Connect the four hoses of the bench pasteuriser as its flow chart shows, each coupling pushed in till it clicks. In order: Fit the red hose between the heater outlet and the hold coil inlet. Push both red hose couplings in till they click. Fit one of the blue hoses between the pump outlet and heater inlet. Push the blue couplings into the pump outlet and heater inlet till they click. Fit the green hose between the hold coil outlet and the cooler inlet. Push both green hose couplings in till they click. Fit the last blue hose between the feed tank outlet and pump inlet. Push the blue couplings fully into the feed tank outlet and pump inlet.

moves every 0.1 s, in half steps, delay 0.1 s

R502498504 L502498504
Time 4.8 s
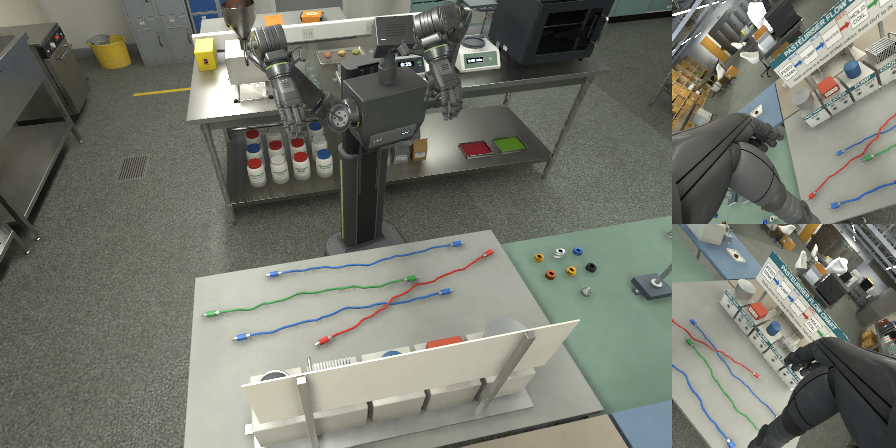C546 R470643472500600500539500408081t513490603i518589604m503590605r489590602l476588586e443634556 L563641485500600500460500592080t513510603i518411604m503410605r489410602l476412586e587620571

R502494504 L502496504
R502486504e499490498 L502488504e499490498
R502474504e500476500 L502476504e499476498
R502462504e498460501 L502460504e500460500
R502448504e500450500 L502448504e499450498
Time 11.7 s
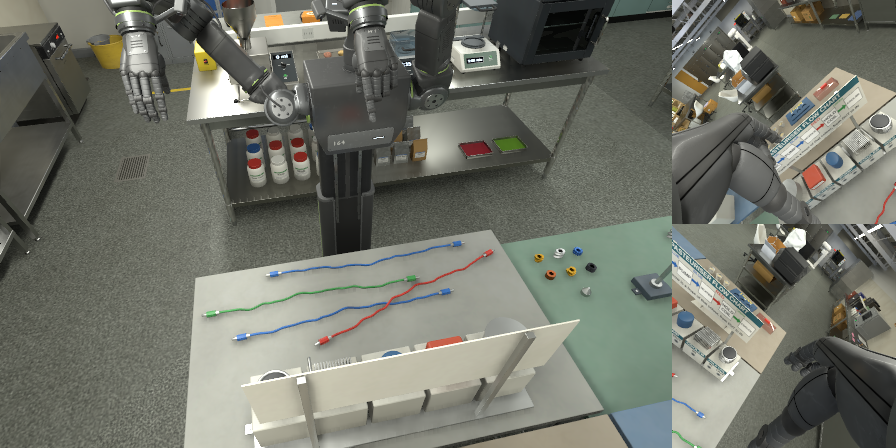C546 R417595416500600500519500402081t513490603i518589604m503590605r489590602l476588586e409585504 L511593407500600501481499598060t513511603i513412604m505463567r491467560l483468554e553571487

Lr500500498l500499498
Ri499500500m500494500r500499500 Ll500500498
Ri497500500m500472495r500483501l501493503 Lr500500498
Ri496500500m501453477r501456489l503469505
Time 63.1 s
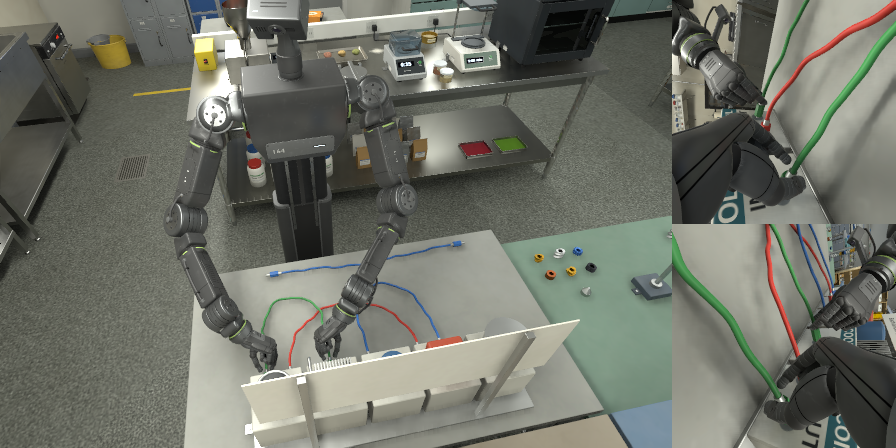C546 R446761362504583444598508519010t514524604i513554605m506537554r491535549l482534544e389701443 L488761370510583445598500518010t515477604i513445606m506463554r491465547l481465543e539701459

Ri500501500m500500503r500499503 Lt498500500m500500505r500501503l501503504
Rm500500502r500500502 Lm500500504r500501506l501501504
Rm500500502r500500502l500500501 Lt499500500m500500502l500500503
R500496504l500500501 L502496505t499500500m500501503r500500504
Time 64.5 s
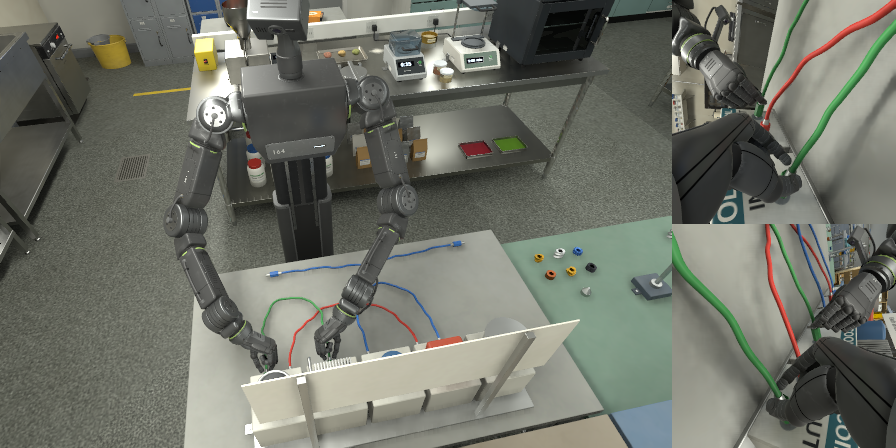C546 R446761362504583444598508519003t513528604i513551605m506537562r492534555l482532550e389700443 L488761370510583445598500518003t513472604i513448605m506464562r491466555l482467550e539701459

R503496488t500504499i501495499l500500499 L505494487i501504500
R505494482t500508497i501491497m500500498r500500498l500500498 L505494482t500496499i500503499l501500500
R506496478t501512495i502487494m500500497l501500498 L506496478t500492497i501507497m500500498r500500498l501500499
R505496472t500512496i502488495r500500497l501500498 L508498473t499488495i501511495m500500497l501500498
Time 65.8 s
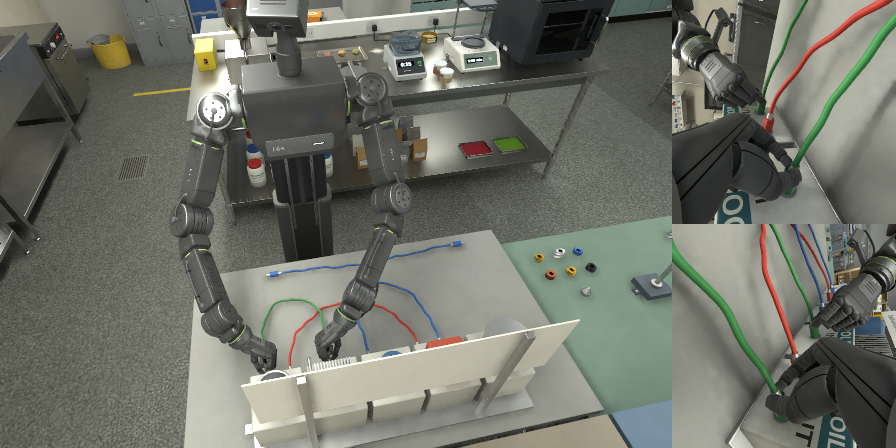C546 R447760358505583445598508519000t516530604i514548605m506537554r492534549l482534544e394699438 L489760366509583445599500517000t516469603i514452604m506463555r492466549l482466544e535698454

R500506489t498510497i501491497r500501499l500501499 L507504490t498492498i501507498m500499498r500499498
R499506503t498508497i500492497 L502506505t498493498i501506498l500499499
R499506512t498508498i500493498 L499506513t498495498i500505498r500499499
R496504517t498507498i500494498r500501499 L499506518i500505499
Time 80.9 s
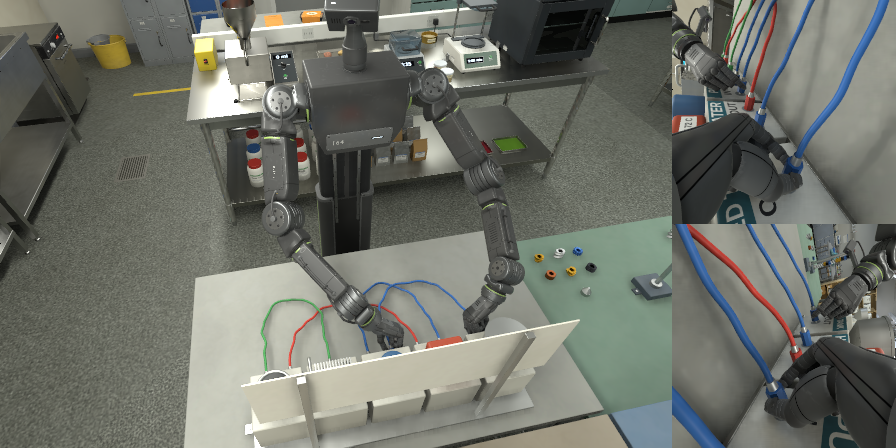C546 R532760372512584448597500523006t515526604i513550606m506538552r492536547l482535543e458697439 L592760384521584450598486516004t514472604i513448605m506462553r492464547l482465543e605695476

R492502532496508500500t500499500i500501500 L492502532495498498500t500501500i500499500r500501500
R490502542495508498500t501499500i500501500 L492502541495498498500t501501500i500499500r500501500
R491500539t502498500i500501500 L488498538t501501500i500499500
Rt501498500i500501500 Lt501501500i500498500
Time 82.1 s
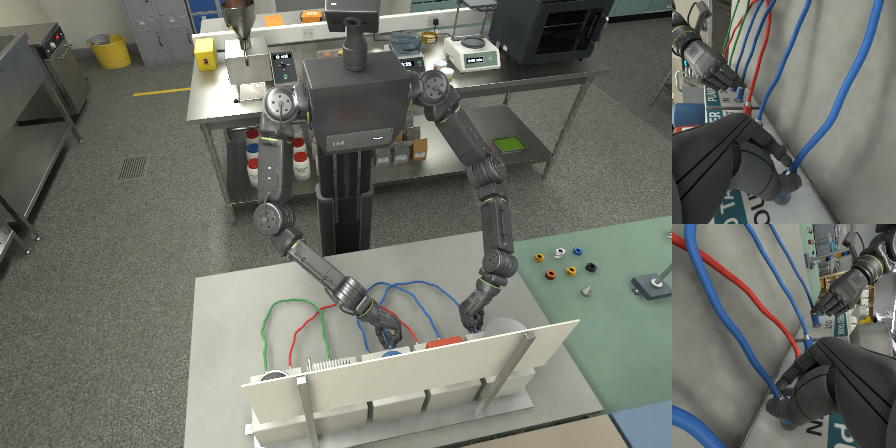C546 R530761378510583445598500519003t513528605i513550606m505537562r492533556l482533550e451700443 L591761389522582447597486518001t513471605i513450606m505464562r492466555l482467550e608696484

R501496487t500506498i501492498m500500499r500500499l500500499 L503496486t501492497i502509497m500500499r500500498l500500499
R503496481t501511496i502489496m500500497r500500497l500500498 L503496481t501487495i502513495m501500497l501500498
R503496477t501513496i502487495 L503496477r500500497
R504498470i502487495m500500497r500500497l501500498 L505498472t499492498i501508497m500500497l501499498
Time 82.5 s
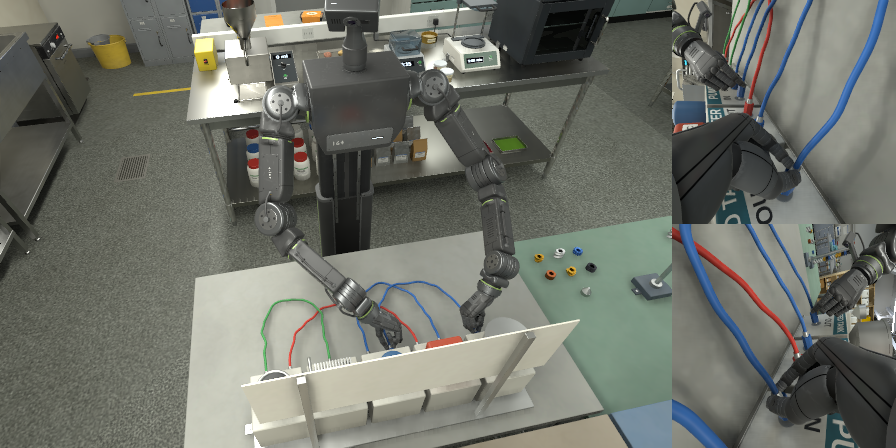C546 R531760376510583445598500519000t515529604i514548605m505537560r492533553l482533548e453699442 L591760388522582447597486518000t515469604i514453605m506464560r492466553l482467548e607696482

R503500468m500500497l501500498 L507500466t499491497i501510496m500500497r500500498l500500498
R503502466r500500498 L509502466t499490497i501511496r500500498l500500498
R501502467m500500497r500500498l500500498 L508504468t499488496i501512496m500500497r500500498l500500498
hold
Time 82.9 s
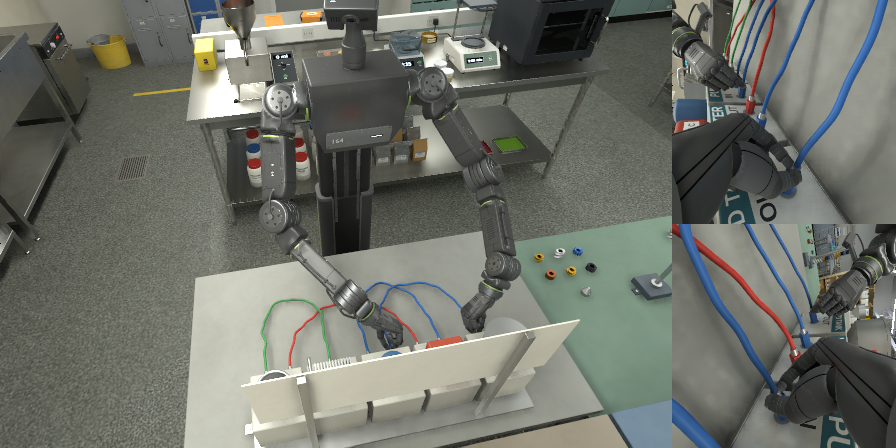C546 R531760374511583445598500519000t516529604i514547605m505537557r492533551l483533546e457698440 L592760386521582447597486518000t516469604i515453605m506464557r492466551l482467546e605695478

Rt498513495m500500498r500500498l500500498 Li501513495m500500497r500500498l500499498
Rm500500498r500500498
hold
Lt498487496m500499499r500499498l500499499
R500506476t498512496i502489496m500501498r499501499l500501499 L507506477t498488496i501512495l500499499
R498506490t497510497i501491497 L504506489t498490496i501510496m500499499
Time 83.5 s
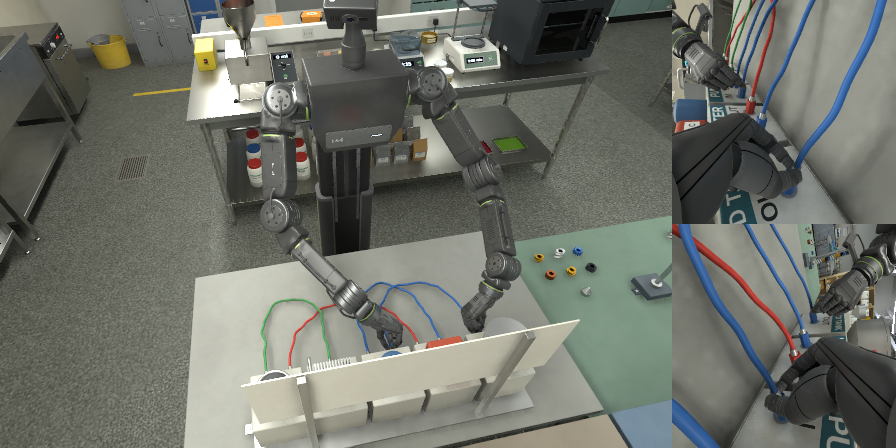C546 R531760374511583445598500519000t516529604i514547605m505537554r492533549l482533544e457698440 L591760386521582448597486517000t516469604i514453605m505463553r492466548l482466544e605695478

R497508503t497509497i500492497 L501508502t498491497i501509497r500499499
R495508513t497508498i500493498r500501499l500501499 L499508512t498492497i500508497
R494506516m500500501 L496508517t498493498i500507498r499499500
R496504515t499507498i501493498r500502500 Lm500500501
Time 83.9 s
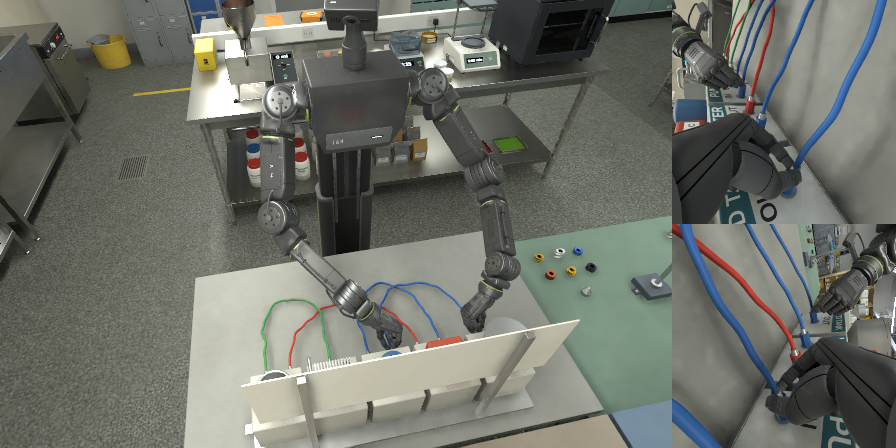C546 R531760375511583445598500519001t514529604i513548605m505538552r492534547l482535543e453699442 L591760386522582447597486518000t514470604i514453605m505462553r492465547l482465543e607696481

Rl500500501 Lt500493498
Rm500500501r500501501 L498502510i501507498r500500501l500500501
Rr500500501 Lm500500501
Rt501506499i501493498m500499501
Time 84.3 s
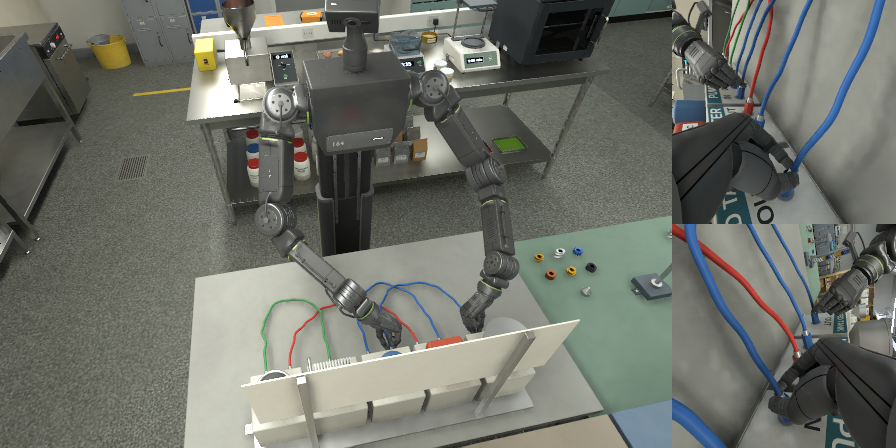C546 R531761376510583445598500518001t512530604i513548606m505538554r492536548l482535544e452700442 L591760387522582447597486518000t511470604i513452606m506463554r491465548l482465544e608696483

hold
R498492510t502504499i501495498m500500502r500499501l500500501 L498492510t502495499i501505498m500500501r500500501
R496478515t502498499i500501499m500500502l501499503 L496480515t502502500i500498499m500501504r500501502l501502502
R491448530502502499500t502491500i500509500m500500506r500499505l500499502 L497450532501498502500t502509501i500491500r500501505l500501503
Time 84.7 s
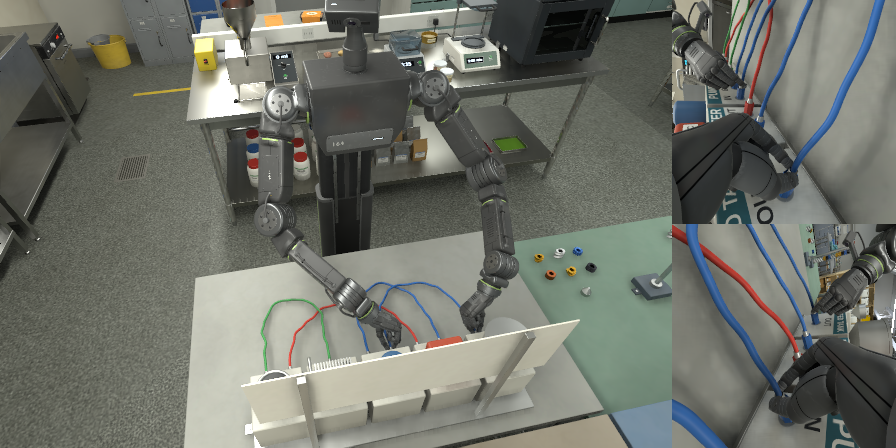C546 R531760377510583445598500519001t512529604i513548605m505537556r492535549l482535545e451700443 L591760388522582447597486518000t512469604i514453605m506463556r491465549l482466545e608696484

R482414554502508499500t501489500i499512500m500500503r500499505l500498504 L498416555502492504500t501512500i499487500m500500506r500500504l500501505
R469388575504518500500m500500502 L504388579502482510500t500510500r500500503
R453378588509532500500m500500502r500499502l501499503 L513378599502468519500m500501503r500500502l501501502
R446384587509538500500r500500502 L516386602504462524500m500500502l501500501
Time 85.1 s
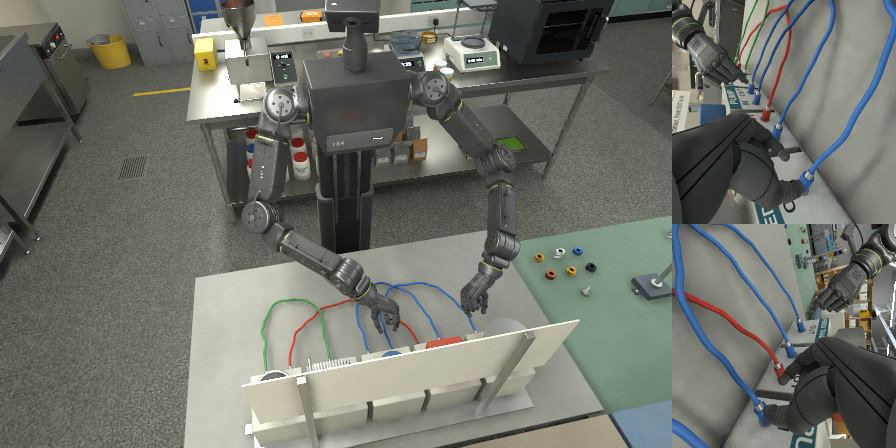C546 R526744387506584446599500511017t513519604i513560605m506537559r492534554l482532549e439701447 L592744399523583450596490527016t512481604i513440605m506463561r492466554l482467549e620690496

R450404574509536500500 L515404589503464523500r500500501l501500501
R462434552507528501500m500500502 L510434563503474516500r500500501
R477464527 L504464535502486510500
hold
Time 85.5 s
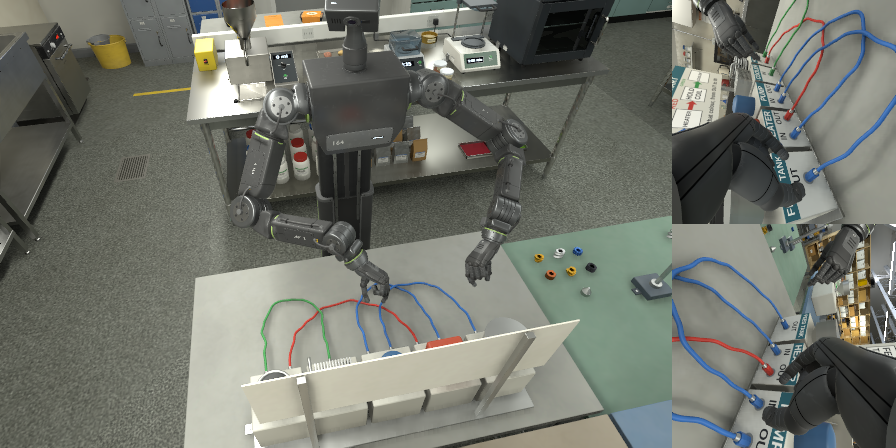C546 R519731397497586450600500493018t513518604i513560605m506537562r492534556l482532550e433703453 L594731411522586454590499543017t512482604i513440605m506463563r492466555l482467550e628682509

hold
hold
hold
hold
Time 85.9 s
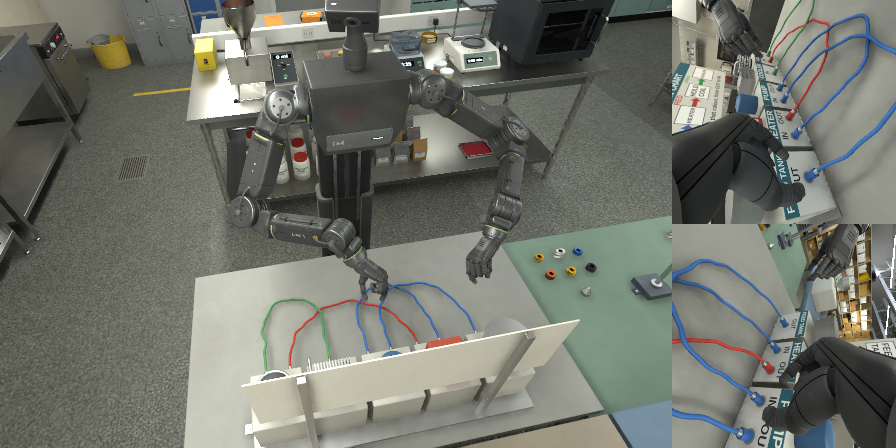C546 R519731397496587450600500492018t513518604i513560605m506537562r492534556l482532550e432703453 L595731411522587455590500543017t512482604i513440605m506463563r492466555l482467550e628681509

hold
hold
hold
hold
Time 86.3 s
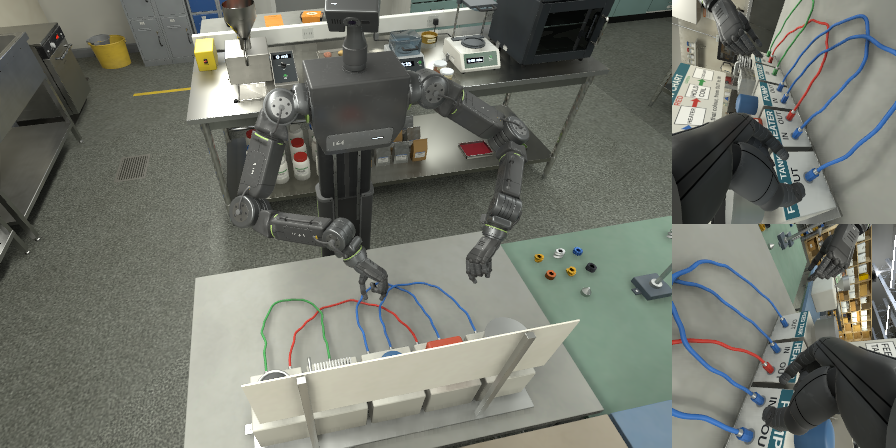C546 R519731397496587450600500492018t513518604i513560605m506537562r492534556l482532550e432703453 L595731411522587455590500543017t512482604i513440605m506463563r492466555l482467550e628681509

hold
hold
hold
hold
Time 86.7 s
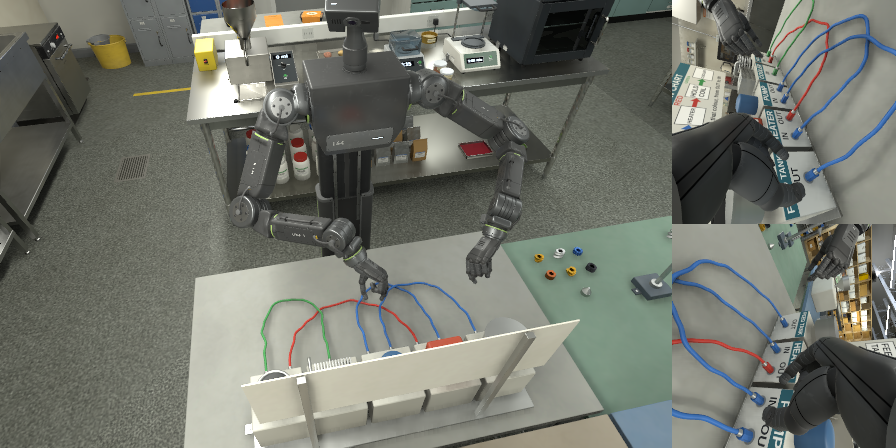C546 R519731397496587450600500492018t513518604i513560605m506537562r492534556l482532550e432703453 L594731411522587455590500543017t512482604i513440605m506463563r492466555l482467550e628681509

hold
hold
hold
hold
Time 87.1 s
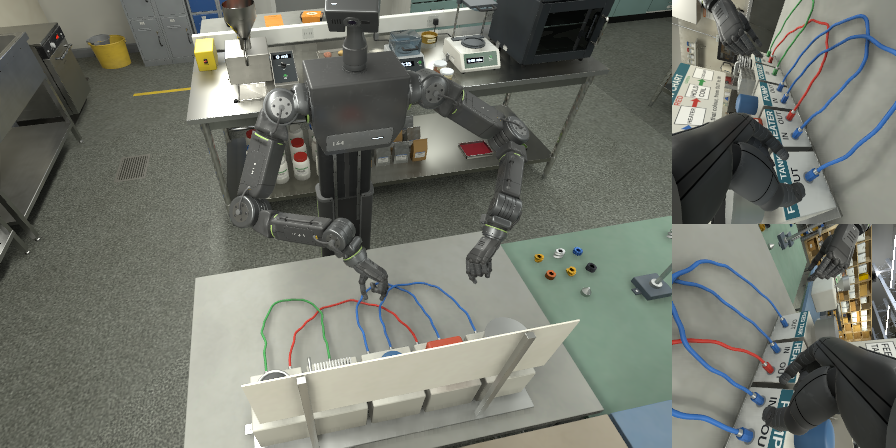C546 R519731397496587450600500492018t513518604i513560605m506537562r492534556l482532550e432703453 L595731411522587455590500543017t512482604i513440605m506463563r492466555l482467550e628681509

done
